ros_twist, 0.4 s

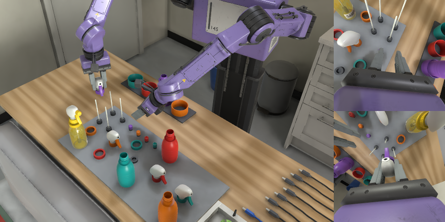R 596 -286 198, 0 0 -100, 81 -59 0, 28. L 544 -152 89, 6 -64 -77, -99 -10 1, 34. Base. Camera 1284 444 945, -63 -40 -67, -54 84 0

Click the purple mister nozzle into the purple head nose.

right_twist: {linear: {x: 0.000, y: 0.000, z: 0.000}, angular: {x: 0.00, y: 0.00, z: 0.00}}
right_gripper: {position: 0.000}
left_twist: {linear: {x: 0.044, y: -0.029, z: -0.041}, angular: {x: 0.00, y: -0.01, z: 0.07}}
left_gripper: {position: 0.034}
cmd_vel: {linear: {x: 0.000, y: 0.000}, angular: {z: 0.000}}
